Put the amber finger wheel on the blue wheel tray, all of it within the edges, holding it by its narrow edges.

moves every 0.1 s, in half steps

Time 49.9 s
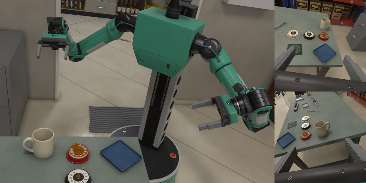C531 R427643526513541410401506489110e434684642 L574635436411545500499498600110e669667494

R501498502 L501498502
R510504488503502501500
R527516463509504501500
R542526440513506500500
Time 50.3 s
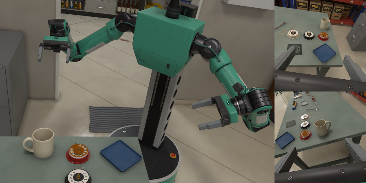C531 R429645522511544411401506490110e433683639 L574635436411545500499498600110e669667494

R551532428515506501500e490500425
R555534423515508501500e497504410
R554534421515508501500e503506401
R555534423518508502500e510506399
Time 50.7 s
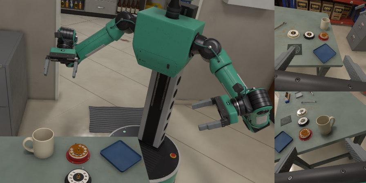C531 R442654502505556418400506498110e431683621 L574635436411545500499498600110e669667494

R555536423518508502500e518504396
R556536425517508500500e524504402
R554536425517508500490e530502402
R553536423515508501500
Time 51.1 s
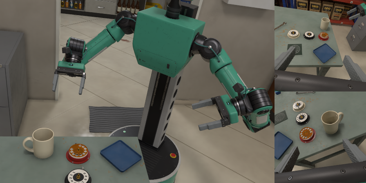C531 R454662485500567426400505505100e436684598 L574635436411545500499498600110e669667494

R553540423515508501500
R552542426517506500500
R550544427517506500500
R548546427517508500500
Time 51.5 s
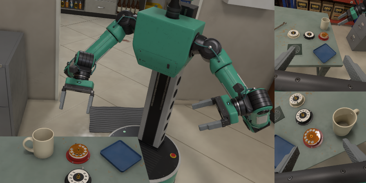C531 R466672467496576436401503511100e445683579 L575635436411545500499498600110e669667495

R548550427518508502500e537478425
R540552434515508501500e526472437
R531554444513506500500e514466450
R521550458511504500500e508470463
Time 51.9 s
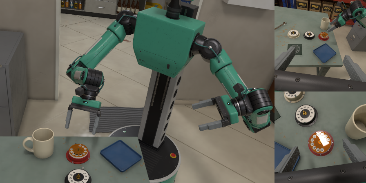C531 R474683454492583445401501516100e451677565 L575635436411545500499498600110e669667494

R510544475509504501500
R502532489
R501512497
hold
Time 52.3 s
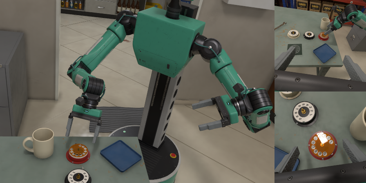C531 R475690450490585448402500518100e453675562 L575635436411545500499498600110e669667494

hold
hold
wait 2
R498496505
hold
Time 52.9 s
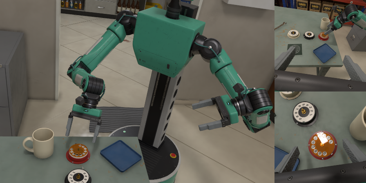C531 R475690450491585448402500517100e453675562 L575635436411545500499498600110e669667494

hold
R500502500502500499494
R499522496e495492498
R495540493500500500491e488490502
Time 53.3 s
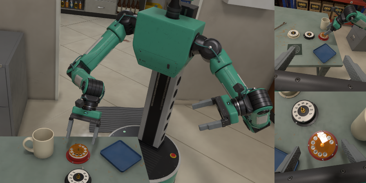C531 R475692450491586449402500517094e452674562 L575635436411545500499498600110e669667494

R493546492e495498504
R495542493
R496530495
R497518499498500501496
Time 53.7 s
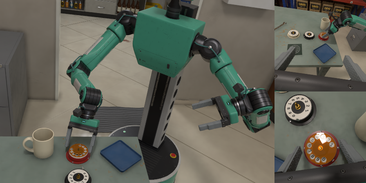C531 R474702447491585449402500518084e452675563 L575635436411545500499498600110e669667495

R500508500
R500504500
hold
hold
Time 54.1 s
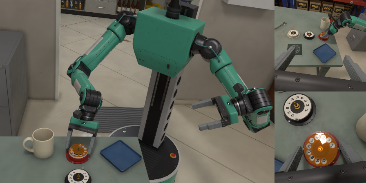C531 R474703447490585448402500518084e452675563 L575635436411545500499498600110e669667495

R499498503500500500486
hold
R499498503500500500493
hold
hold
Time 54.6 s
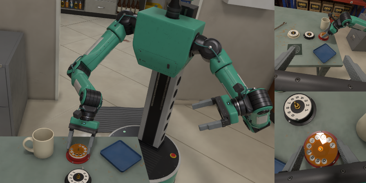C531 R474703447490585449402500518074e452675563 L575635436411545500499498600110e669667495

hold
R499492503500500500492
R499484503
R499472503
R501466504
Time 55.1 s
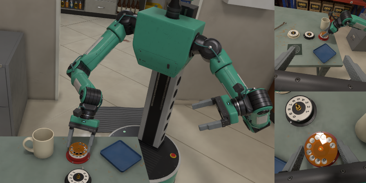C531 R474700447491585449402500518074e452674562 L575635436411545500499498600110e669667495

R517464507500498500500
R537466508500494500500
R560472508500488500500
R578482510502486499500
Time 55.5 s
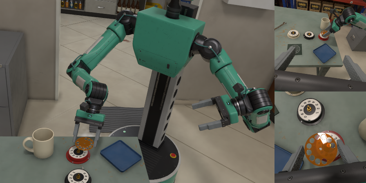C531 R480694448492585448401499514074e453673560 L574635436411545500499498600110e669667495

R585490512500488500500
R586496514499488498500
R586504514501486497500
R583508512500486500500
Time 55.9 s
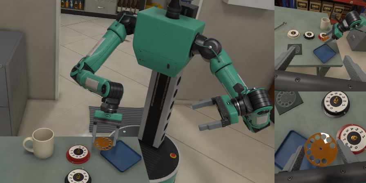C531 R501693450499586448400500503074e459674556 L575635436411545500499498600110e669667495

R579514512500486500500e538516488
R570520511500488500500
R552524509500492500500
R534524507499494498500
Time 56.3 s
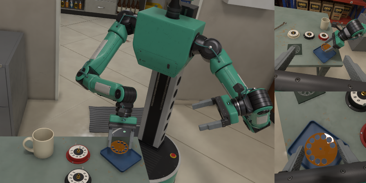C531 R516697452503586449400499494074e466677555 L575635436411545500499498600110e669667495

R517514505499496498500
hold
hold
hold
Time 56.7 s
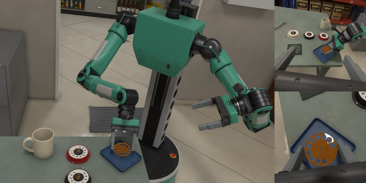C531 R519699452504586448400500492074e467678555 L575635436411545500499498600110e669667494

R499514503
R498530501
R498532501
R499526503
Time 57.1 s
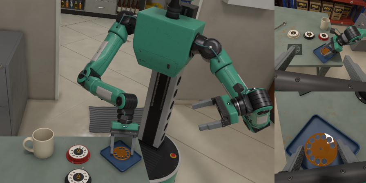C531 R519705452504586449400500492074e467680556 L575635436411545500499498600110e669667495

R501516502
R499508503
R499504503
hold
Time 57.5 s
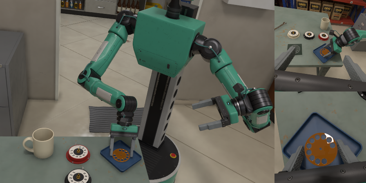C531 R519708452504586449400500492074e467681557 L575635436411545500499498600110e669667494

hold
R501498502500500500511
hold
hold
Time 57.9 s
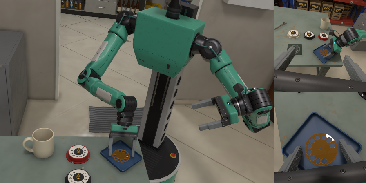C531 R519708452504586449400500492085e467681557 L575635436411545500499498600110e669667494

hold
R499494503
R499484504
R498468507
R498448513
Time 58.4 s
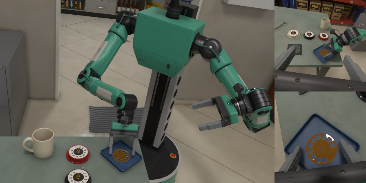C531 R519705452504586449400500492085e467680557 L575635436411545500499498600110e669667495

R497430520500500500515
R496416531
R497414537
R496422536e490482491
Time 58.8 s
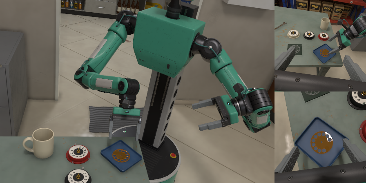C531 R518688458504586448400500492100e463675555 L575635436411545500499498600110e669667495

R498440529
R499466515
R500488506
hold
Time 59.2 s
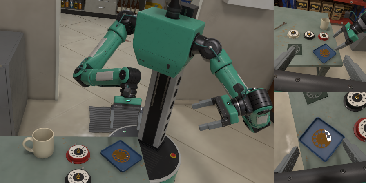C531 R518679462504586449400500492100e462674554 L575635436411545500499498600110e669667495

hold
hold
hold
R499498503
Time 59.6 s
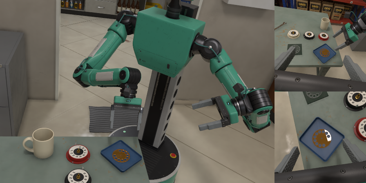C531 R518679462504586449400500492100e462674554 L575635436411545500499498600110e669667494

hold
hold
hold
hold
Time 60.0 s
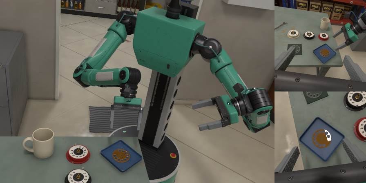C531 R518679462504586449400500492100e462674554 L575635436411545500499498600110e669667495

done
